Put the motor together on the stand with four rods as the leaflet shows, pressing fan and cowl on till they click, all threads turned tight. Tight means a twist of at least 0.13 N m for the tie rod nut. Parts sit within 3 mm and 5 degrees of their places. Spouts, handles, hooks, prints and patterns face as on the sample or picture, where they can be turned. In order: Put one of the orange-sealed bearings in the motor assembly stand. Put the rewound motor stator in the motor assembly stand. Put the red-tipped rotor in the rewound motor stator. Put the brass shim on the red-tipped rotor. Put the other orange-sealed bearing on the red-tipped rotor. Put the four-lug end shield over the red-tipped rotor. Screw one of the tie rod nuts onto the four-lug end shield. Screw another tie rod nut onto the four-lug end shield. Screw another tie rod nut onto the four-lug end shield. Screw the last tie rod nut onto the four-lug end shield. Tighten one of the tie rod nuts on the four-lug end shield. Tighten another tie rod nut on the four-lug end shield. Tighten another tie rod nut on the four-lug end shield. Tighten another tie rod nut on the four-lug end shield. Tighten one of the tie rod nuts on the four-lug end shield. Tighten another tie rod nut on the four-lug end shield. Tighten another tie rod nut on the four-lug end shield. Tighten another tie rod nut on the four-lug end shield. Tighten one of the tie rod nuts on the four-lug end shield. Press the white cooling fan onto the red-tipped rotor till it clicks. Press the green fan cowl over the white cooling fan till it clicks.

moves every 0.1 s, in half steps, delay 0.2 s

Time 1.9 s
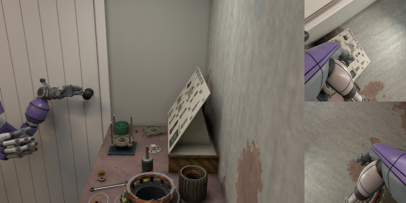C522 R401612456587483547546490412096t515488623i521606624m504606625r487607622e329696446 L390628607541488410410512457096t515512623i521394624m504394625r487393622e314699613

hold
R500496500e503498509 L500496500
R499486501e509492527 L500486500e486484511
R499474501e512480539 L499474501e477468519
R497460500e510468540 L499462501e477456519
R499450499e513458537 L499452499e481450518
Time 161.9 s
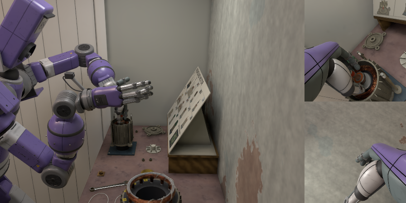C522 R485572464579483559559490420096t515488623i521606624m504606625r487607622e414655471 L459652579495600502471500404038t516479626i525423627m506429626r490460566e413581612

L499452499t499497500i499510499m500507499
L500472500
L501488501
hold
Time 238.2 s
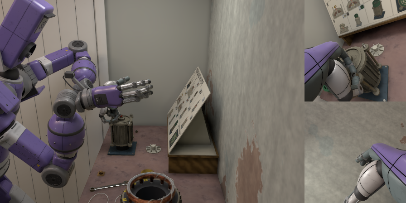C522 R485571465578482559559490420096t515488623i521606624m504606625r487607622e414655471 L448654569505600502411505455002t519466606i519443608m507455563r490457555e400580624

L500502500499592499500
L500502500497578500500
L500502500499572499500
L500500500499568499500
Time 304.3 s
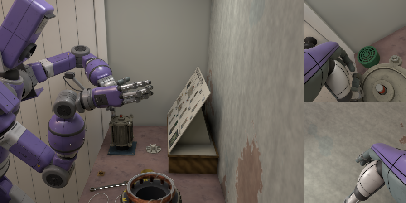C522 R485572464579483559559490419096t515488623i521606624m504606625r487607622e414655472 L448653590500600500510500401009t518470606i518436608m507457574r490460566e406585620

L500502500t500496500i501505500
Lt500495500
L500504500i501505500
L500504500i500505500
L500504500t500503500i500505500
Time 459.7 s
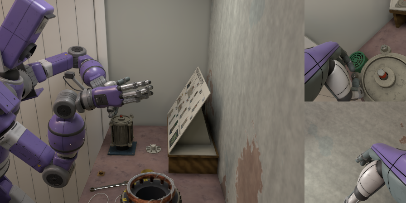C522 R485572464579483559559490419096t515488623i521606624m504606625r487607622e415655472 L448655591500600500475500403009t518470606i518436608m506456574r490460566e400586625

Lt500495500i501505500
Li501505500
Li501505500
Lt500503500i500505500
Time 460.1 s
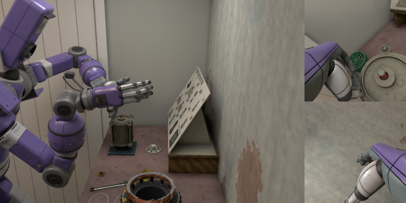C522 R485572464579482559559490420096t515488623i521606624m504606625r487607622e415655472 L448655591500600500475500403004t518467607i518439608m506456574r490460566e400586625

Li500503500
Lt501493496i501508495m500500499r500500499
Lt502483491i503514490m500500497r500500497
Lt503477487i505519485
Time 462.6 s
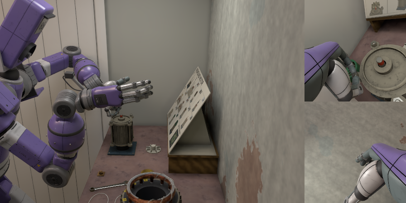C522 R485572464579482559559490420096t515488623i521606624m504606625r487607622e415655472 L448655591500600500441500419002t519466607i518443609m506455563r490458556e392587630

hold
hold
L503502500500512500500
L503502500500524500500
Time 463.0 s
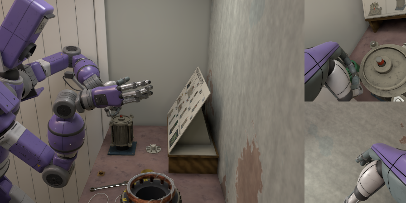C522 R485572464579482559559490420096t515488623i521606624m504606625r487607622e414655472 L448655591500600500440500420002t519466607i518443609m506455563r490458556e392587630

L503502500500528500500
L503502500500528500500
L503502500500528500500
L504502499500528500500t499478485i505523482r500499500
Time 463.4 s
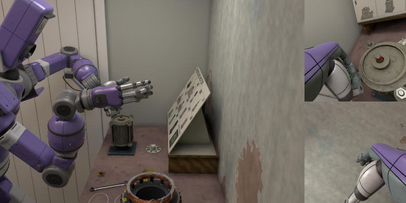C522 R485572464579482559559490420096t515488623i521606624m504606625r487607622e414655472 L448655591500600500428500430002t520466607i518443609m506455563r490458556e388587632

L503502497500518500500
hold
hold
hold
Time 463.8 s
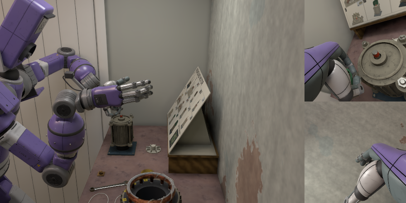C522 R485572464579482559559490420096t515488623i521606624m504606625r487607622e414655472 L448655591500600500419500441002t521466607i518443609m506455563r490457556e383589635

L501500499t499482489i504518487
Lt499494497i501507496
L501498499500502500500t500501500i500499500
Lt500502500
L501490499t500502500i500498500
L500478500t500503500i500498500e496486501
L503460500500502500500t500505500i499493499m500500502r500501502
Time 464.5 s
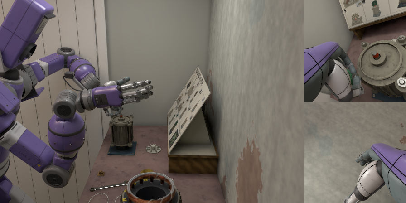C522 R485572464579483559559490419096t515488623i521606624m504606625r487607622e415655472 L449654591500600500418500442004t520468607i518442609m506455563r490457556e382589635

L510450499500512500500t498503500m500501505r500501505
L533464499499540501500t498501499m500500506r500501505
L558480497500570500500t498499499m500500506r500501505
L569494498500584500500m500500506r500501505
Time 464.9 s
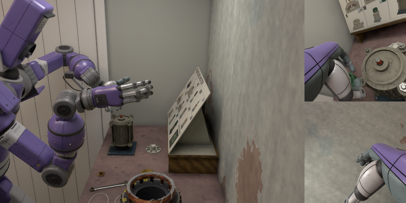C522 R485572464579482559559490420096t515488623i521606624m504606625r487607622e414655472 L449647591500600500416500445011t520472607i517436608m506456565r490458558e381586635

L572500498500588500500i500501499m500501505r500501504e507498499
L567508498499580499500m500500502r500501503e521494493
L557514499499566499500m500500501e531498490
L535526500499540499500e527504491
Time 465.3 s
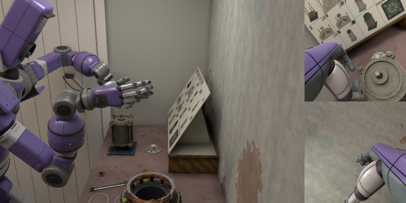C522 R485572464579482559559490419096t515488623i521606624m504606625r487607622e414655472 L463644590499600500400499499011t518471606i517434608m506456573r490459564e379586636

L514534500500516497500e513506496
L503532500
L500526500
L500514500
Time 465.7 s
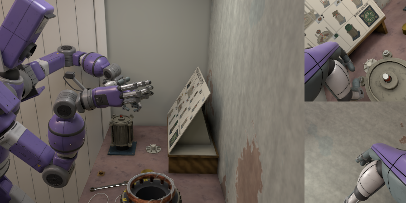C522 R485572464579483559559490420096t515488623i521606624m504606625r487607622e414655472 L471649590500600500405500531010t518471606i517435608m506456574r490460566e384586634

hold
hold
hold
L500504500499496501500t499499500i500501500
L500508500499494501500t500496499i501504499m500500499r500500499
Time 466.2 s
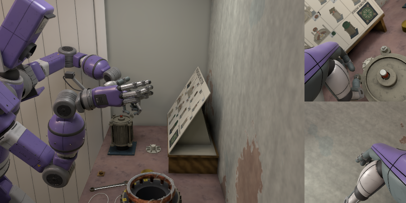C522 R485572464579482559559490420096t515488623i521606624m504606625r487607622e414655472 L471653590500600500405500531010t518471606i518435608m506456574r490460566e385587634

L499510501499494499500t500499500i500501500m500500501r500500501
L499510501499494499500m500500501
Lr500500501
hold
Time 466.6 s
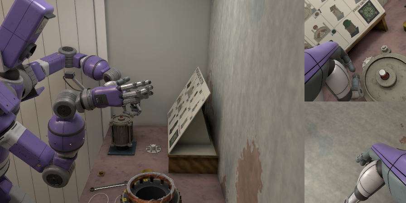C522 R485572464579483559559490420096t515488623i521606624m504606625r487607622e414655472 L471654590500600499404500528007t518469606i518437607m506456573r490460565e385588634

hold
Lt500495500i501505500
hold
hold
Lt500502500i500505500
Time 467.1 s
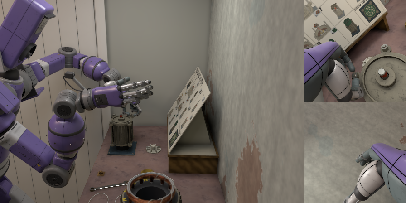C522 R485572464579482559559490420096t515488623i521606624m504606625r487607622e414655472 L471655590500600499404500527007t518469606i518437608m506456574r490460566e385588634

L501500499
Lt500498498i500503498
Lt501487494i502509494m500500497r500500497
Lt501485493i502510493
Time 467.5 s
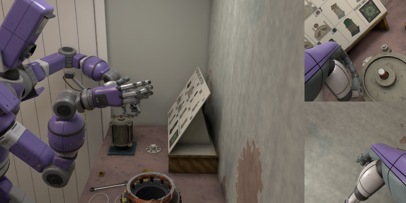C522 R485572464579482559559490420096t515488623i521606624m504606625r487607622e414655472 L471655590500600499404501527004t518469607i518442608m506456574r490460566e385588634

Lt501490496i502507496m500500497r500500497
Lt501489495i502509495m500500497r500500497
Lm500500497r500500497
Lm500500497r500500497
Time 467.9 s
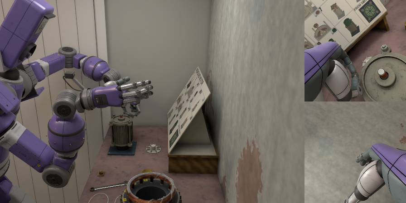C522 R485572464579482559559490420096t515488623i521606624m504606625r487607622e414655472 L471655590500600499404500527002t517466606i519443607m506456571r490460563e385588634

hold
Lm500500497r500499497
hold
L500500500500502500500
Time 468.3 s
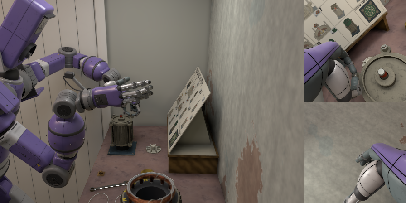C522 R485572464579482559559490420096t515488623i521606624m504606625r487607622e414655472 L471655590500600499404500526001t517466606i519443607m506456568r490459560e385588634

L501500499500512500500m500500497r500499498
L501500499500522500500
L501500499500526500500
L501500499500524500500t502490495i501510495m500499499r500499499
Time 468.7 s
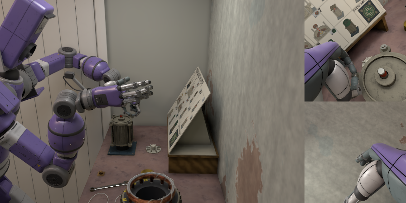C522 R485572464579482559559490420096t515488623i521606624m504606625r487607622e414655472 L471655590500600499405501530001t517466606i519443607m506456565r490458557e385588634

L501500499500514500500
Lt502487493i502512493
Lt503485491i503514491
Lt503482490i503516490
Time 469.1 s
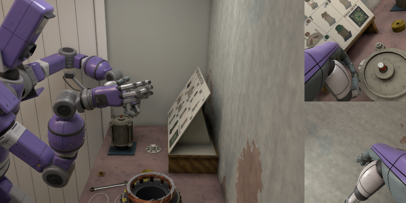C522 R485572464579482559559490420096t515488623i521606624m504606625r487607622e414655472 L471655590500600499410501544002t517466606i518443608m506455563r490457556e385589634

L500500497501502501500t503479488i501518487
L501500499501512501500t505477485i504520485
L501500499500522500500t505479487i504518487
L501502499500526500500t504477485i504520485
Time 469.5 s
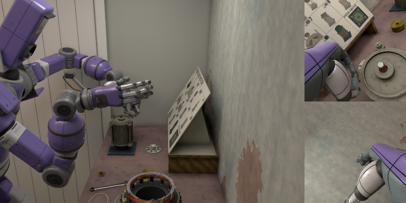C522 R485572464579482559559490420096t515488623i521606624m504606625r487607622e414655472 L471655590500600499411500545001t517466606i519443608m506455563r490457556e385589634

L501502499500526500500
L500502497500526500500
L500502497500524500500
L500502497500516500500
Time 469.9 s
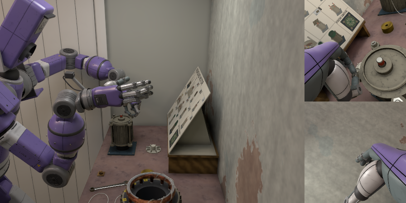C522 R485572464579482559559490420096t515488623i521606624m504606625r487607622e414655472 L471655590500600499420501560002t517466606i519443608m506455563r490457555e386590633

hold
hold
L499502499500502500500
L500502497500512500500e507494496
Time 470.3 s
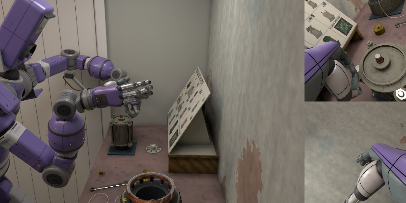C522 R485572464579483559559490420096t515488623i521606624m504606625r487607622e414655472 L471655590500600499428501569001t517466606i519443608m506455563r490457556e387591633

L500502497501522501500
L500502497501528501500
L500502497500532500500
L500502497500532500500
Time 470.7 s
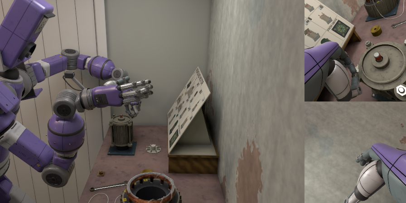C522 R485571464579482559558490419096t515488623i521606624m504606625r487607622e414655472 L471655590500600499433501575001t517466606i519443608m506455563r490457556e389591632

L500502497500528500500
L499502499501518501500
hold
hold
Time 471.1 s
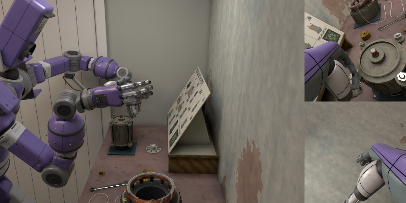C522 R485572464579483559559490420096t515488623i521606624m504606625r487607622e414655472 L471654589501600499451501587002t519466607i519443608m506455563r490457555e392593631

hold
L499502499500512500500
L497502497500522500500
L497502497501526501500
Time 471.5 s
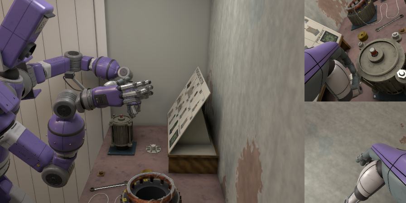C522 R485572464579483559559490420096t515488623i521606624m504606625r487607622e414655472 L471654589500600499454501589002t519466607i519443608m506455563r490457555e393593630

L497502497501526501500
hold
L497502497500506500500
hold
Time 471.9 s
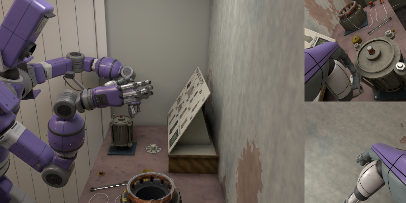C522 R485572464579483559559490419096t515488623i521606624m504606625r487607622e414655472 L471654589500600499469501595002t520466607i519443608m506455563r490457555e396594628

hold
Lt501482490i504516489
L497500500t500494497i501506497
L497500500501500501500t500501500i500499500
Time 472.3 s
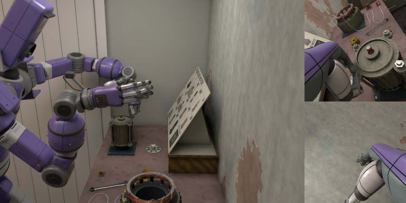C522 R485572464579483559559490420096t515488623i521606624m504606625r487607622e414655472 L471654589501600499472501596002t520466607i519443608m506455563r490457556e397594628

L499498499t500502500
L499488499t500502500i500498500
L499476499t501502500i500498500
L494458497500494500500t500505501i499493500m500500502r500501502e487476507
